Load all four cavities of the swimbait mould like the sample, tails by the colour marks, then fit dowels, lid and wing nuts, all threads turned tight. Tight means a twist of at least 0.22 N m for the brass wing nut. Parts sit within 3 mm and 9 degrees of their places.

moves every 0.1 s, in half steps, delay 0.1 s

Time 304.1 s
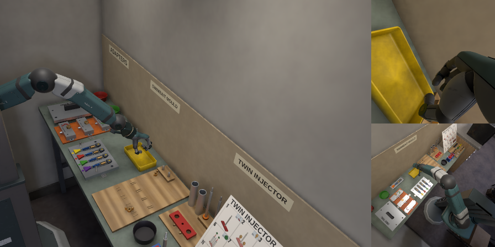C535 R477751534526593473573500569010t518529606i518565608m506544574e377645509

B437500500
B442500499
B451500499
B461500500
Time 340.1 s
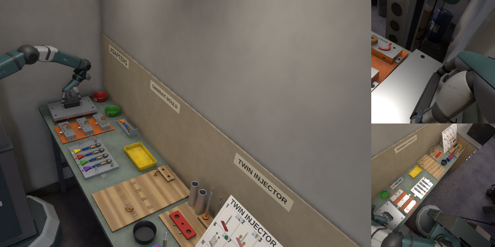C535 R355747634516596476416500446058t514498625i513598626m506545562e320661599

R498412500501504494500
R496428501501516484500
R493452504500530471500
R491474506501538465500
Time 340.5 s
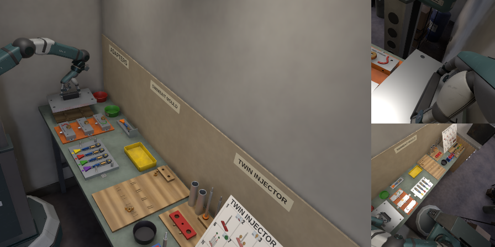C535 R355732634520595475413505450058t514499625i514598626m506545562e318651597

R491486506503540465500
R493492506505542464500
R493494506505544466500
R495492505507546468500
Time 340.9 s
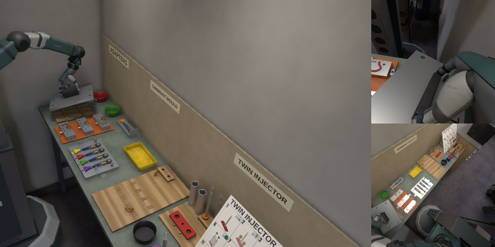C535 R354730635535588468407529477057t512499625i513598625m506545562e314643594

R495492507508548470500
R495492507510548471500
R493492508511548473500
R493492508511550475500
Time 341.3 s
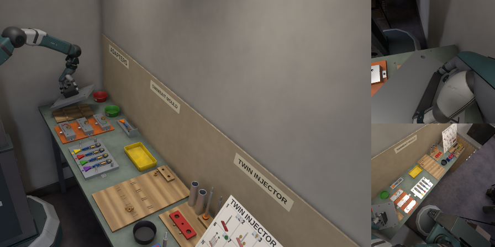C535 R353731636542581458414550510057t512500625i514600625m506545562e312638592

R495492507513552477500
R495492507514552479500
R495490507516552480500
R495490507517552482500
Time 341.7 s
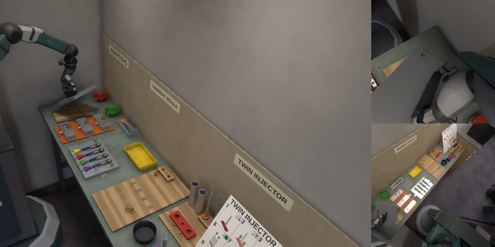C535 R353731637538578449434561544056t513501625i514600625m506545562e310632588

R497490507517554484500
R497490505519554486500
R497490505520554488500
R497488505522554489500
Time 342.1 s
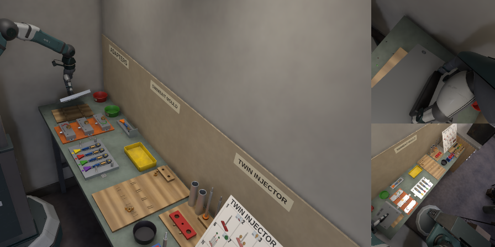C535 R352731638527580446464560571056t515502625i514601625m506545562e308627584

R501488504523554491500
R502488502523554493500
R502486500523554495500
R502486500526552497500
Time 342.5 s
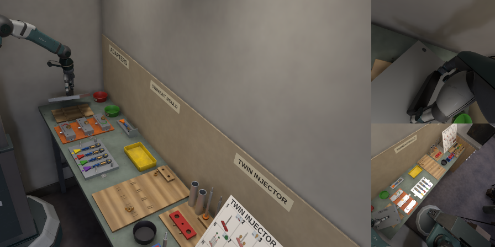C535 R352731640512587452501549587056t517502625i514601625m506545562e305622580

R502488498526552497500t500547493
R503488497528552498500
R503488497529552500500
R501488496529550502500
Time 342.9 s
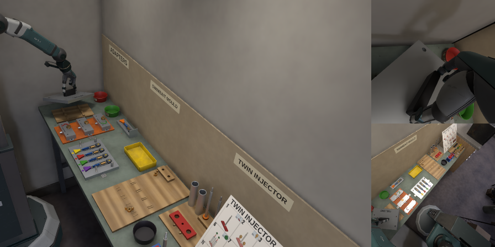C535 R351730640496595470541529587056t517502625i514601625m506545562e302616573

R501488494531550504500
R501488494532548505500
R501488494534548507500
R499490494536546507500
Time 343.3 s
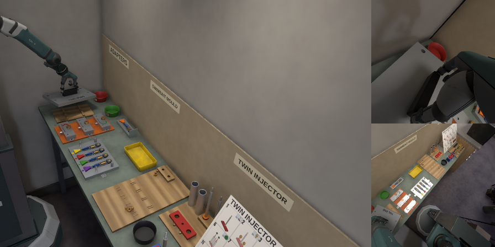C535 R351730640488599492566514574056t516502625i514601625m506545562e301614570

R499492494537544509500
R499498494537542510500
R499508494535540511500
R499536494526528509500t505544491i505456495
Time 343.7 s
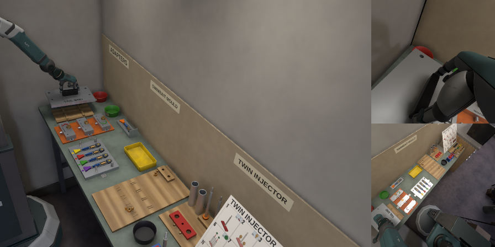C535 R351730641485596523587502550047t513506626i514591627m506545562e300612568

R498576498513514505500t506541478i508462474
R498574500t498490504i498507500m500499503
R498540498t499488505i499500501m500499512
R499510496500500500500t499490504i499500501
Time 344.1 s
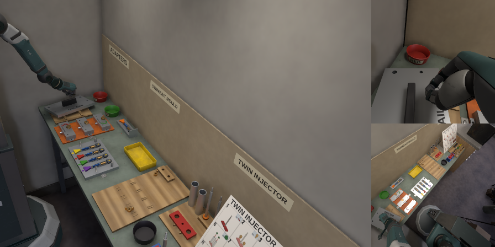C535 R350741641485591537592500538000t516547620i517555624m506545563e305618574

Rt500498502i500498501
Rt500503500i500496500
R500500500t500500501i500498500
Rt500485500i499517499
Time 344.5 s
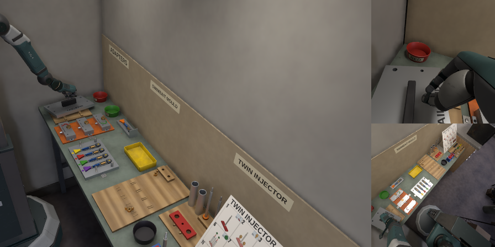C535 R350743641485591538593500538000t515538624i516554626m506544574e306619574

Rt500473500i499530500
Rt500465500i499539500
Rt500463498i500536498
Ri500524497
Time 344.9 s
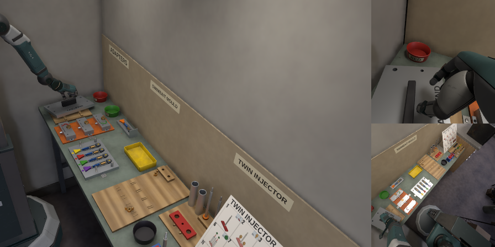C535 R350743641485591537592500538034t515513625i515582626m506544574e306619574

hold
hold
Ri500501500
hold
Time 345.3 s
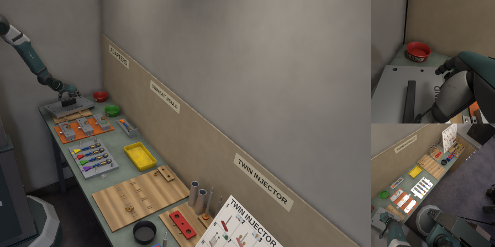C535 R350743641485591537592500538072t515488623i515606623m506544574e306619574

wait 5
R498500502498496498500
R497502507493490495500
R494502509491486494500
R494502511490484492500
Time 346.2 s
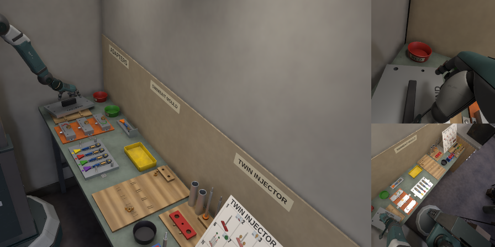C535 R350743642485593534591499542072t515488623i515606624m506544574e306619575

R494502511490484492500
R494504509489484494500
R492504510489484494500
R494502509490484492500
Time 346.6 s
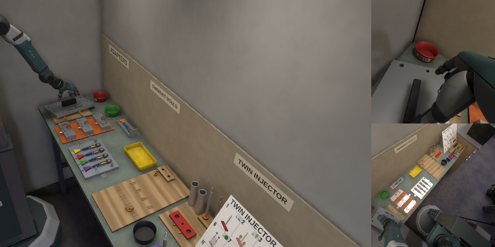C535 R349744643486596525585499553072t515488623i515606624m506544574e305619576

R494502509490484492500
R494504509491484494500
R492504512491484494500
R492502512491482494500
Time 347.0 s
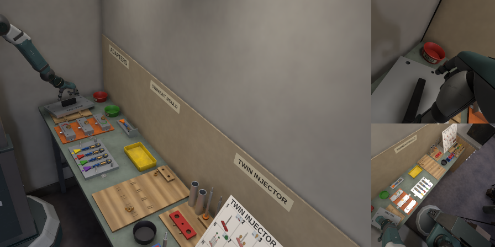C535 R348744645488598517579498562072t515488623i515606624m506544574e305620577

R494502509491482494500
R494502509491484494500
R495502507493488495500
hold
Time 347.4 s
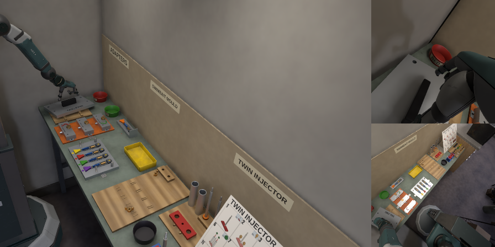C535 R346745647492599508570500572072t515488623i515606624m506544574e304621579

hold
hold
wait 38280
R500502500
R498518500
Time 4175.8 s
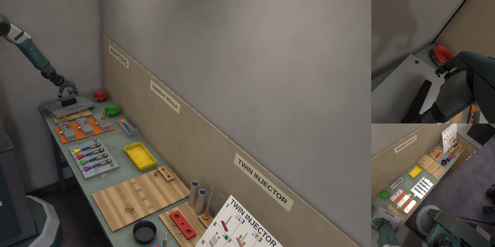C535 R346745647492599507569500573072t515488623i515606624m506544574e304621579

R498536500
R498542500
R500534500
R500518500
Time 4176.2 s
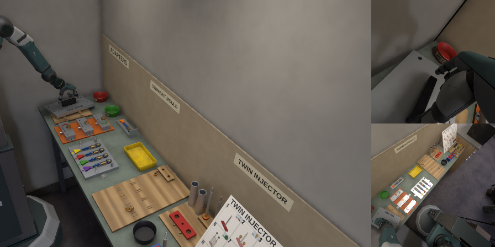C535 R346751647492599507569500573072t515488623i515606624m506544574e306624582

hold
hold
R500500500t500510502i500490502
hold
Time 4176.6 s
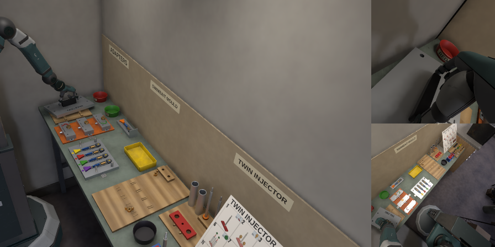C535 R346754647492599507569500573071t515488623i515605624m506544574e307626583

Rt500509501i500491501
Rt500502500i500499500
Rt501522502i501479502m500500498
Rt502544499i503458498m500500497
Rt503560492i504443490m500500497
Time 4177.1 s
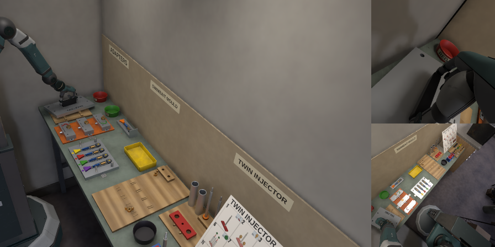C535 R346754647492599507569500573059t516496624i516595626m506544572e307626583

Rm500500497
R500500500t504560489i507443488m500500497
Rm500500497
Rt503557490m500500497
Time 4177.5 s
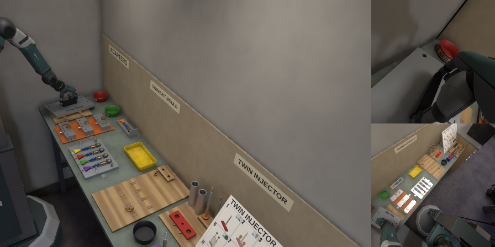C535 R346754647492599507569500573056t516499625i515597625m506544569e307626583

hold
Ri500440488m500500497
hold
R495496507m500500497
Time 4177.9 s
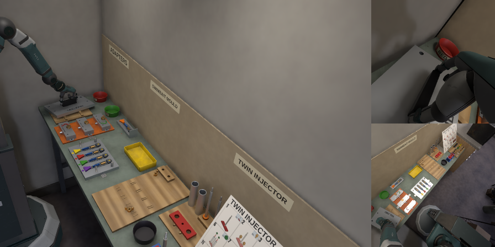C535 R346754646492599507569501572056t519499625i520597625m506544566e308626583

R495492507
R497488507
R497482507
R495472507
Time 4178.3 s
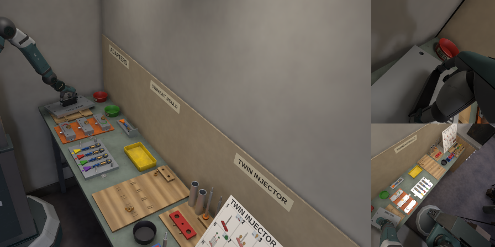C535 R346754646492599507569501572056t517500625i520598625m506544563e307626583

R495464505504500499500
R499462496506506501500t505556489i500441489m500501499
R501466487507512505500
R504466481509518506500
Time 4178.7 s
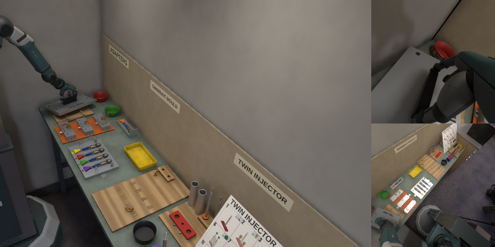C535 R347749646491599510572500570055t513501625i534596625m506545563e306623581

R500474482512520508500t509556489i481443489
R498482482514522509500t518555489i477444488
R501490477514524509500t525553489i476442487
R507490474514524509500t527553489
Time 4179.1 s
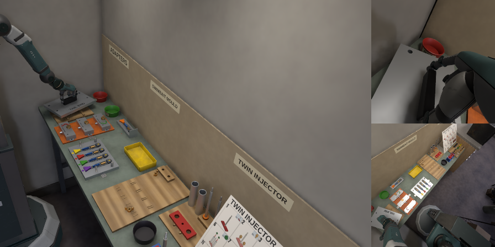C535 R348746641487597521583500555055t511502625i520600624m506545562e306620576

R510490471514524509500t517554489i500438489
R507490476512520508500t503554489
R504492483509514504500
R502490489507508503500t497553489
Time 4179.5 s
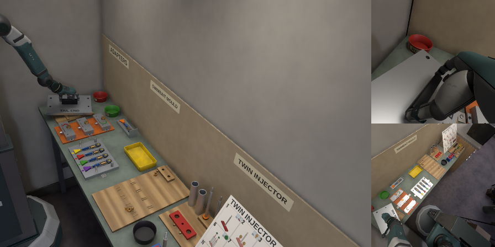C535 R350746637485594531591500542055t525502625i513599624m506545562e307619574

hold
Rt498553489
hold
Rt500553489
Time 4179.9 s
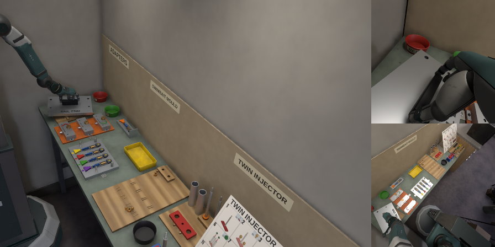C535 R350746636485594532591500541055t519502625i514600624m506545562e307619574

hold
Rt501553489
R498490498
hold
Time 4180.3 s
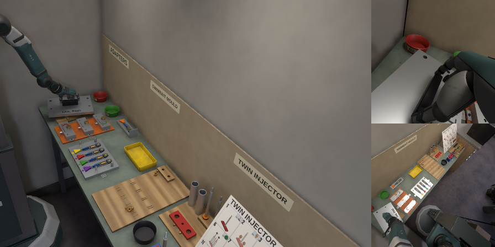C535 R350746636485594532591500541055t514503625i515600624m506545562e307619574

hold
hold
R498496500
R495502503500498500500t505552489i505436489
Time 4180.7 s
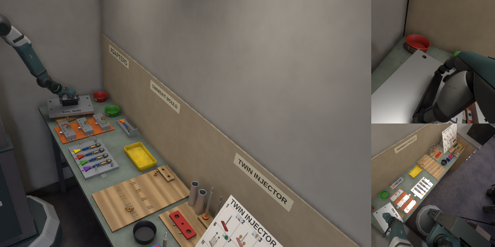C535 R350746636485593532591500541055t512503625i515601624m506545562e307619574

R494508501
R496508501
R500508498
R502506498
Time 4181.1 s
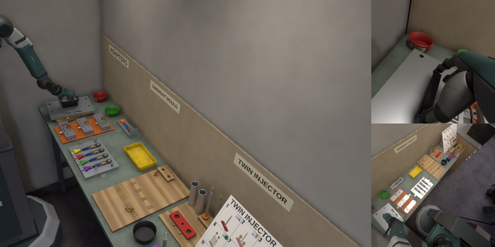C535 R349750637485594532591501542054t508504625i519601624m506545562e308621577

hold
hold
R498506498t507540495i499450496
Rt502514500i499483502
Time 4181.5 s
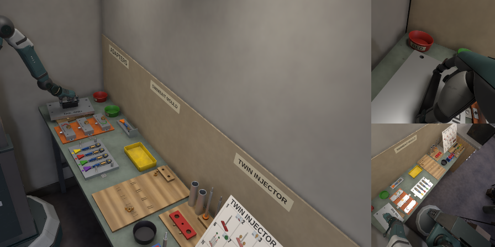C535 R349751637485594532591501542054t509503625i519600624m506545562e309622577

Rt500499500i501501500
Rt499498501i501504500
R500504498t500497501i501506500
Rt503491498i498507498m500499505
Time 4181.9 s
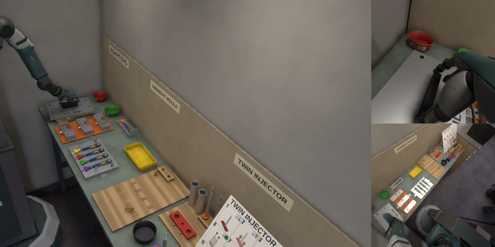C535 R349751637485593532591500542061t508499625i520604624m506545562e309623578

Rt506489498i497503499m500498507
Rt506491498i497500500m500499508
Rt503496499i497498501m500500506
Ri498497501m500500504
